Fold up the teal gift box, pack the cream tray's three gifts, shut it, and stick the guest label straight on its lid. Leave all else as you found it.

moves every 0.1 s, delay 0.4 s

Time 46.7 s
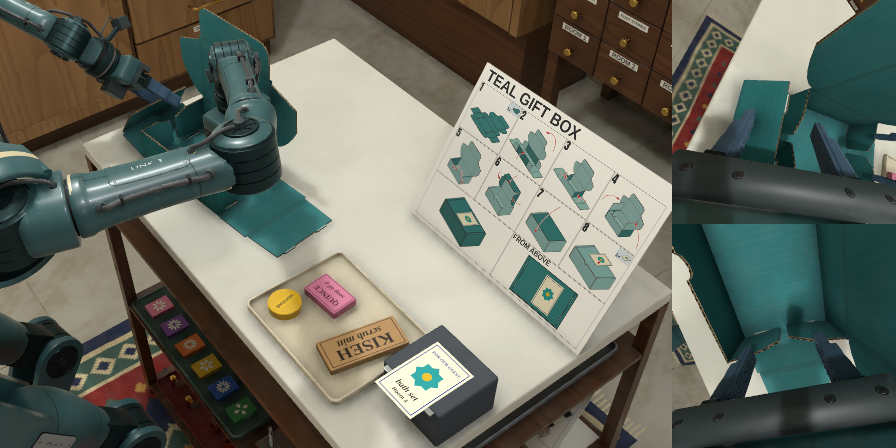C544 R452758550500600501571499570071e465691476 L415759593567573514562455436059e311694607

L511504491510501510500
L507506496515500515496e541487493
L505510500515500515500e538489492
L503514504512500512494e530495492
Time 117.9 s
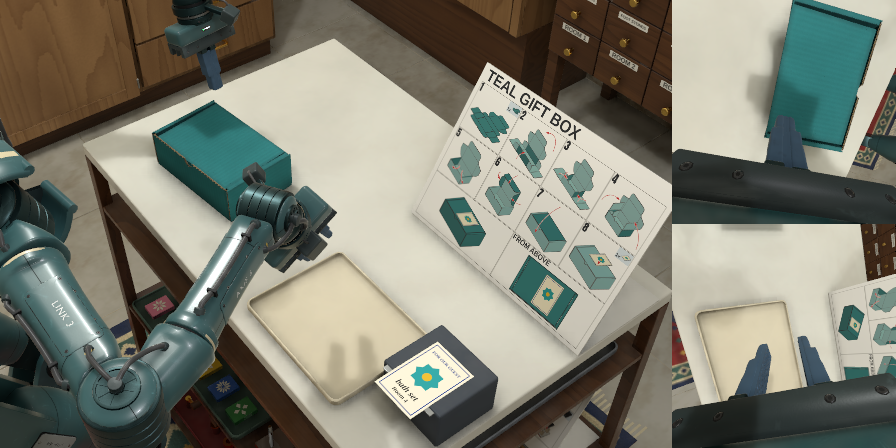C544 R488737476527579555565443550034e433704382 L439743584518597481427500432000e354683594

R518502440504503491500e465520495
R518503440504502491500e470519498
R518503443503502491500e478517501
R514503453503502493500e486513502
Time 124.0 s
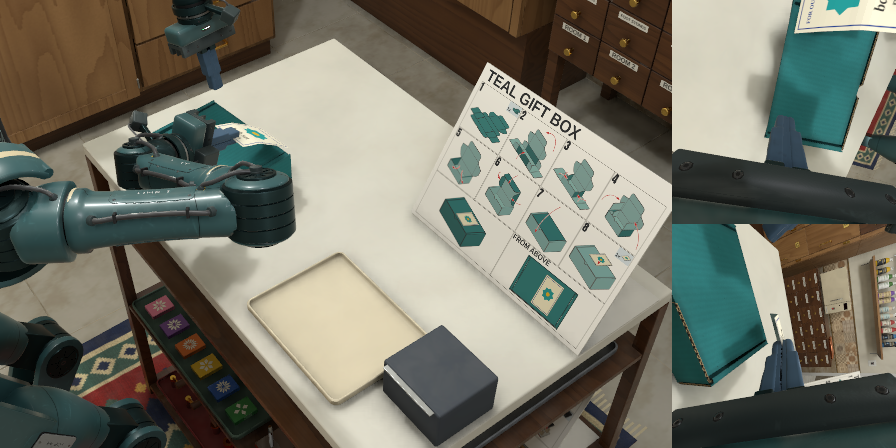C544 R446737549556532576524406522000e469694464 L439743584518597482427501432000e354683594

R498519497 L506509475502500502500
R498515497 L506510476502499502500
R498511498 L505508480502499502500
R499508499 L504506485
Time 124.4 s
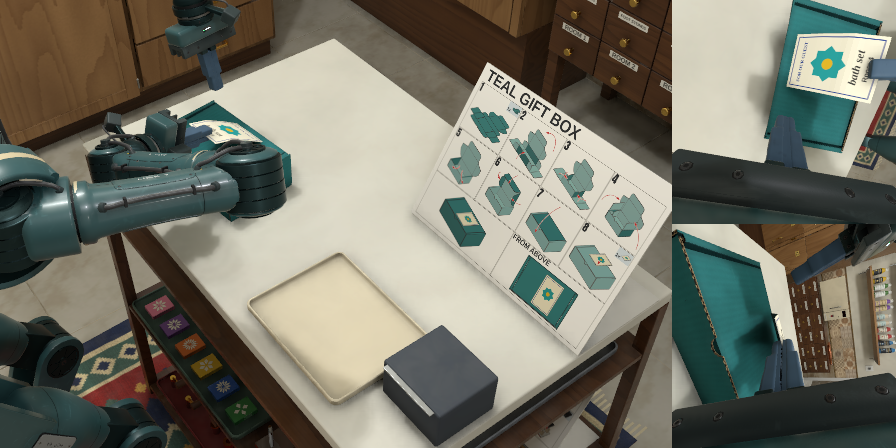C544 R437745555556530577522405522000e465702475 L440744582517597482427500432000e356682593

L502503492
hold
hold
R500500500
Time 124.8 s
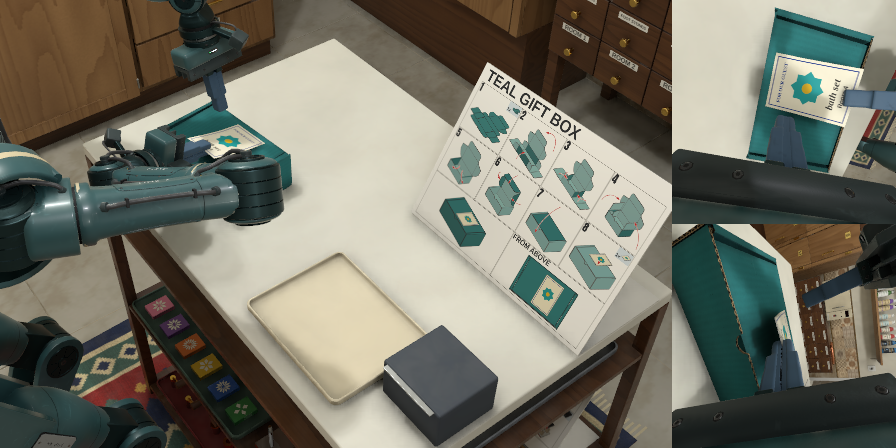C544 R437751554556530577522405521000e465706475 L442748572515598485428500431000e361683589

L502500500500500501500
R499500499 L510503497502500503500
R499500498 L518507494505501504500
R499500498 L521512492506501505500
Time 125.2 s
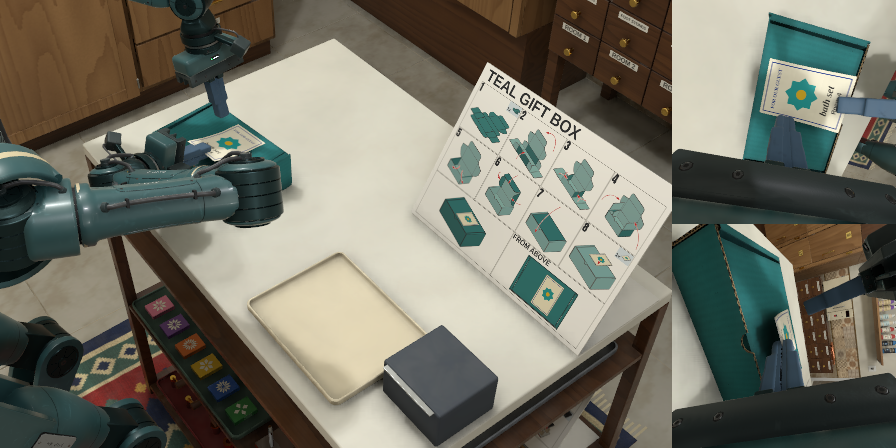C544 R437752554556531577522405522000e465706475 L443748571515598485428500431000e361683589

L518514494506500505500
L510515496505500505500
L504515499504500504500
L501515500503500502500e506505492
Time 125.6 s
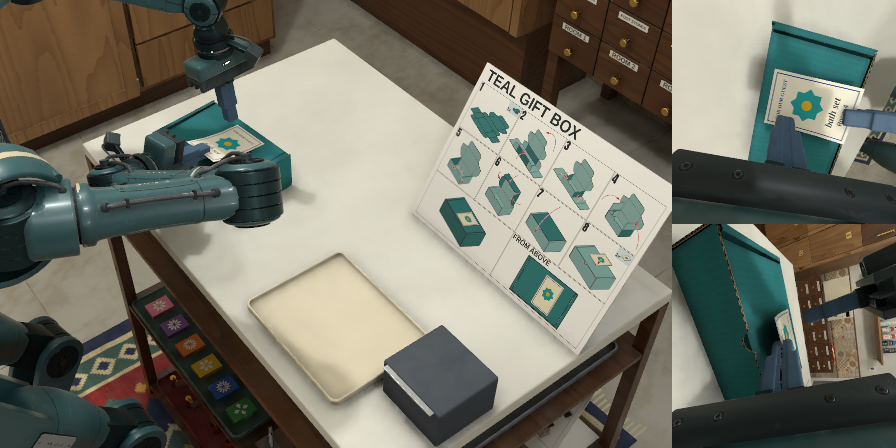C544 R436752553556531577522405522000e465706475 L449751569509599490427500431000e370685582

L500514500e502503497
L500508500
hold
hold
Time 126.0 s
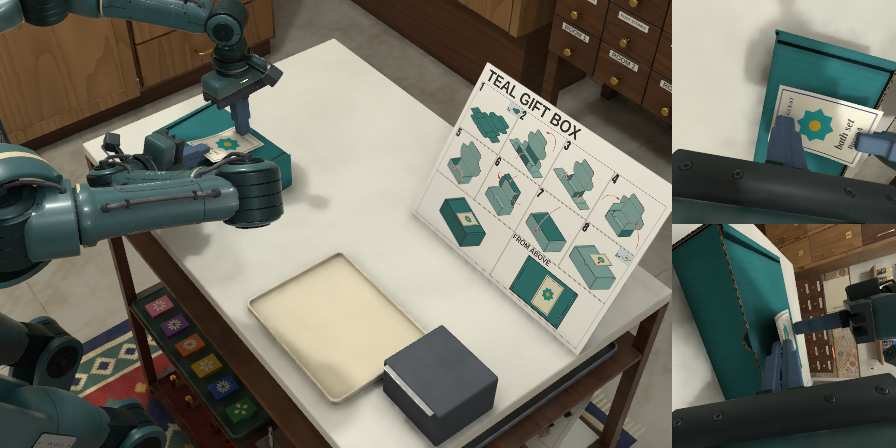C544 R436752553556531577522405522000e465706475 L451757568503600496427499431000e376689574

hold
L500505501
R500500500500500500514 L500506501
hold
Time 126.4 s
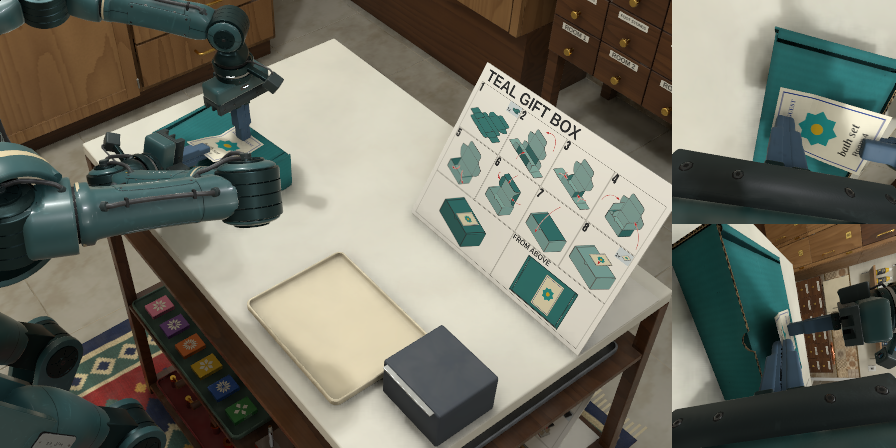C544 R436752554556531577522405522000e465706475 L451758568503600497427500431000e376689574

hold
hold
hold
hold
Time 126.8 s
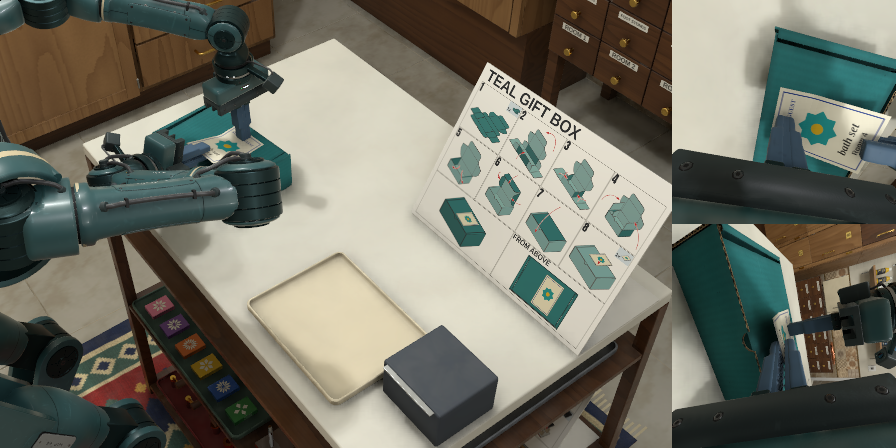C544 R436752554556530577522405522013e465706475 L451758568503600497427500431000e376689574

R499500499
R494497491
R489494484499500501500e500500499 L500505500
R486496483496500503500e500498501 L500496500
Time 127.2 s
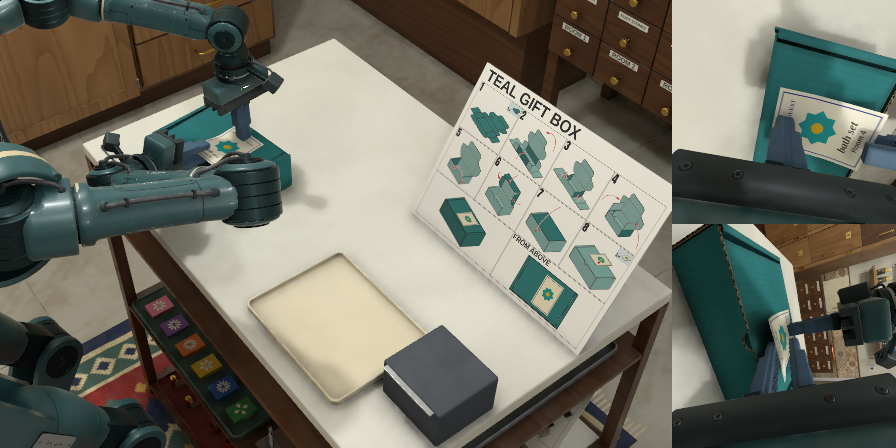C544 R436752553556530577522405522014e465706475 L451758568503600497427500431000e376689574

R485500487493500505500e500497503 L497487498
R485502489491500507500 L485487487
R486505490491500507500 L471494473
R492518495494500504500 L464500466e480482520
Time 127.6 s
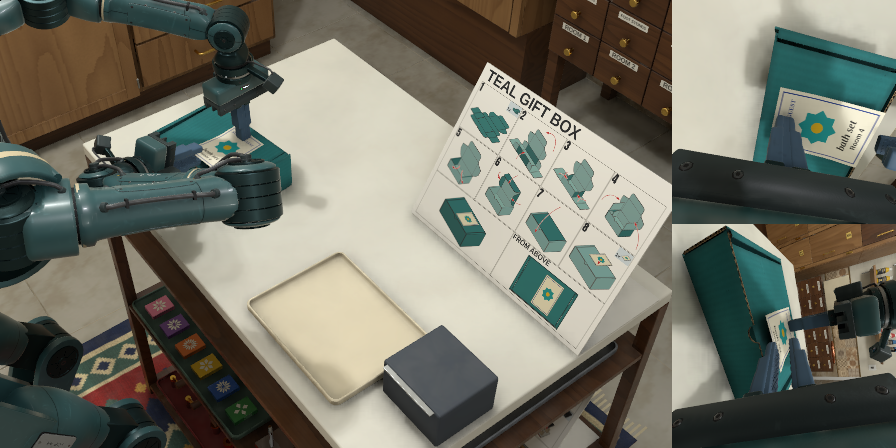C544 R432751548555533576524406524014e465706475 L451758568503600497427500432000e376689574

R499529500 L465503467e484483514
R506526505 L478512480
R508515507 L492520493
R506507505 L499516499
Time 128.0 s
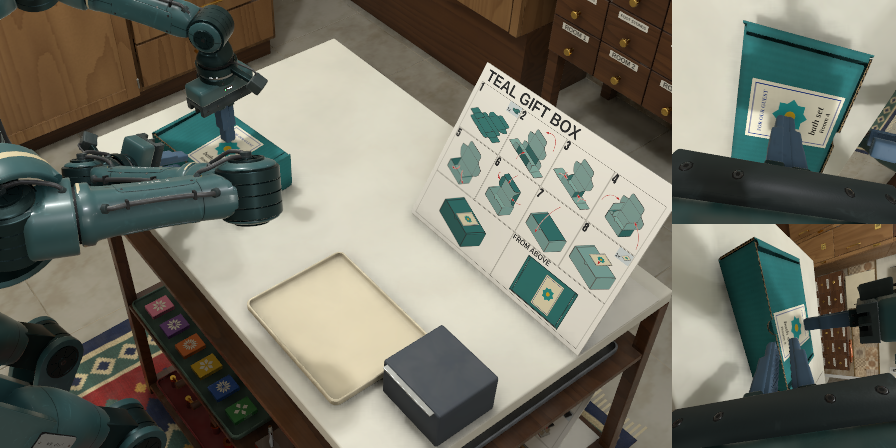C544 R427754544552546572532412534014e464707476 L441755559504600497427500432000e369682581

R503502502 L500505500
L500499500
L501492501
L510490509
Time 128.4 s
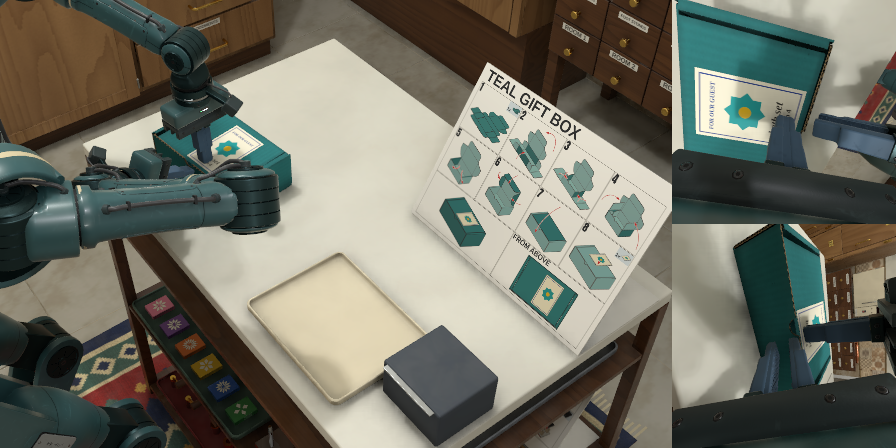C544 R429761546552546572531412535014e464710475 L436759553504600496427500431000e368682583

L518495517
L514507513
L506514505e506508496
R499500500 L501511500e502503498
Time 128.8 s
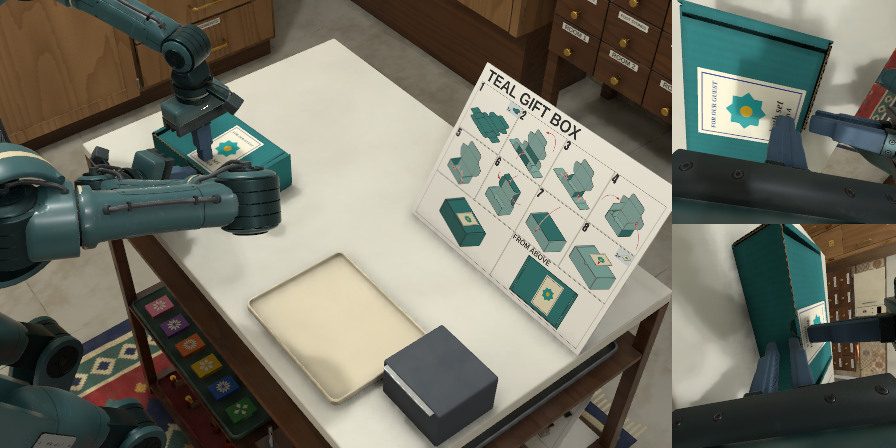C544 R429761547552547572531412535014e464710475 L437757555504600496427500431000e368681583

L500505500
L500499500
L502492502
L510490509
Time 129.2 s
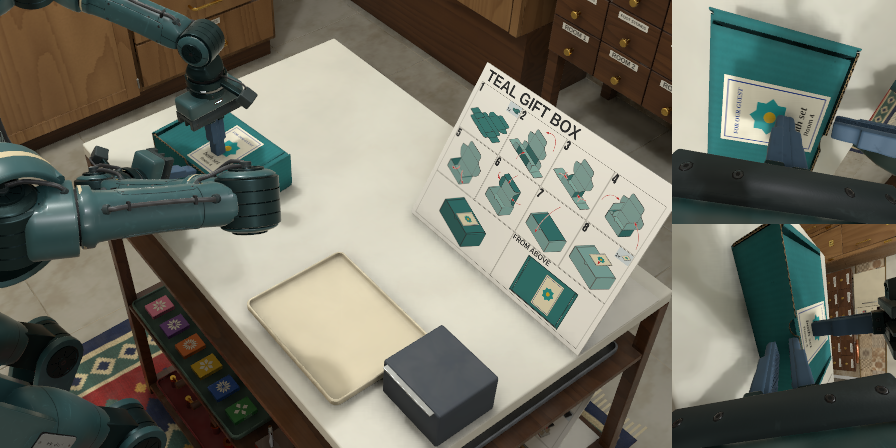C544 R429761546552546572531412535014e464710475 L441759558504600496427500431000e370684581

L517495516
L513508512
L505514505
L500511501
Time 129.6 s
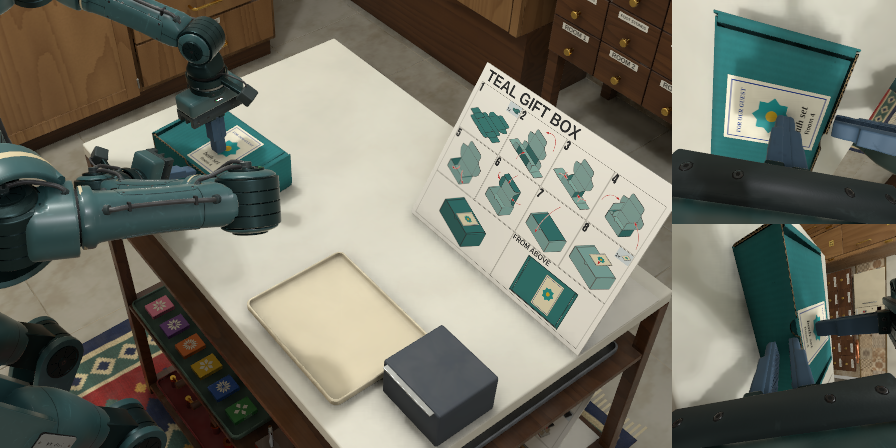C544 R429761547552547572531412535014e464710475 L443756560504600496427500431000e370684581

L500505500
L500499500
L502492502e501493498
L513490512e508498490
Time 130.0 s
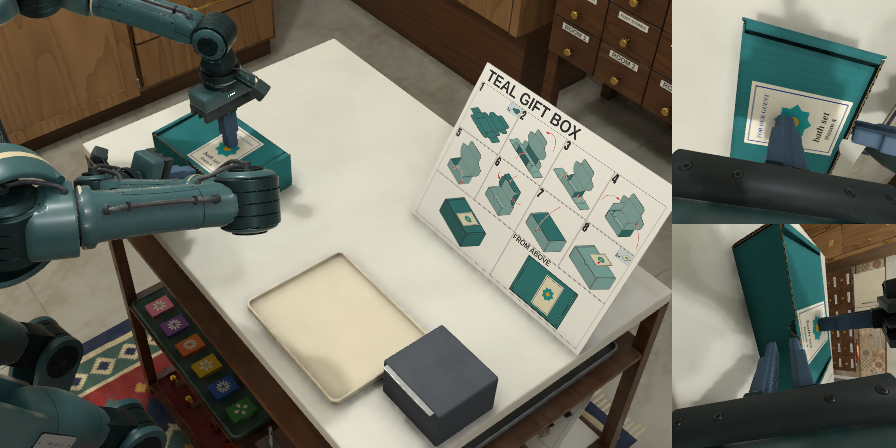C544 R429761546552546572531412535014e464710475 L446759563504600496427500432000e372687579

L522494521
L517507516
L506514506
L495511495
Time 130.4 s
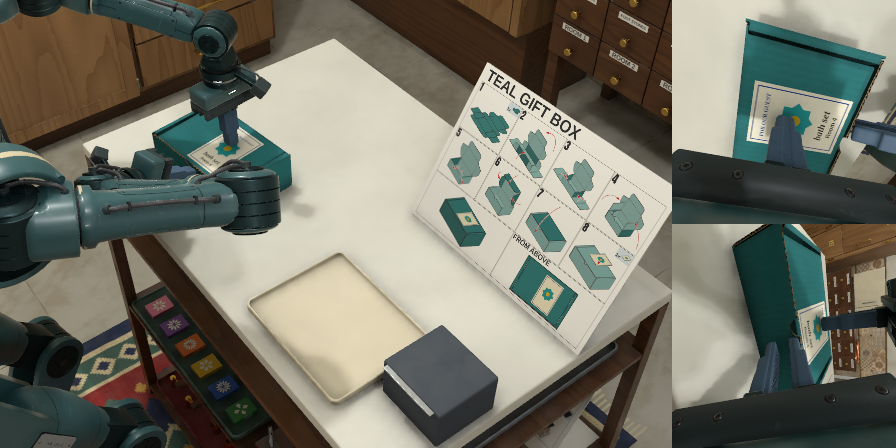C544 R429761547552547572531412535014e464710475 L448756565503600496427500431000e374686577

L487507488
L482508483
L479508479e489493513
L477508478e490491511
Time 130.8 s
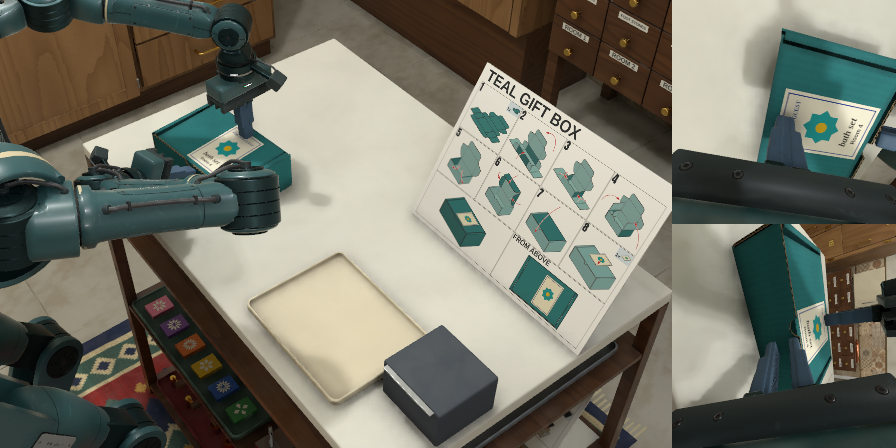C544 R429761546552546572531412535014e464710475 L452758569504600497427500431000e376690574

L476508477
L478508479
L478508479
L479508480
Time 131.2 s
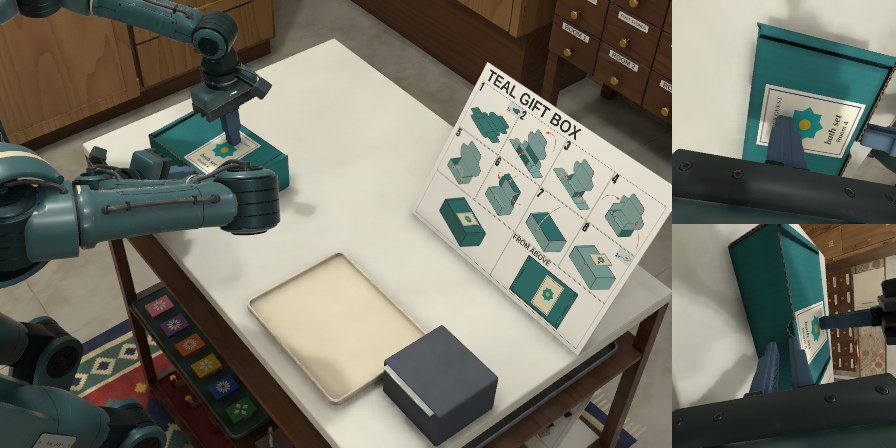C544 R429761546552546572531412534014e464710475 L445759562505600498427502431000e371685579

L480508482
L486508486
hold
hold
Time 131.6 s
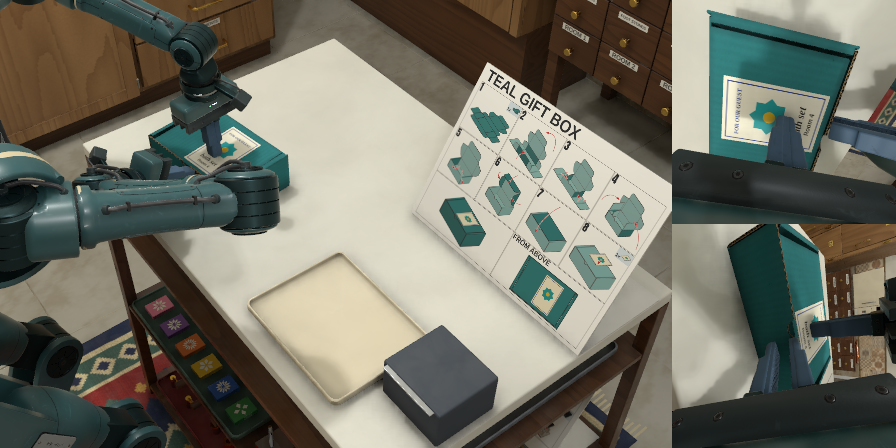C544 R429761546552546572531412534014e464710475 L438759556505600498427502431000e368682583

hold
R505485493 L492486500e493489504
R510470484499500501500 L486467506498500502540e486479508
R519467480496500503500 L481459521499500500540e474475516
R528475482493500505540 L473468530500500500540
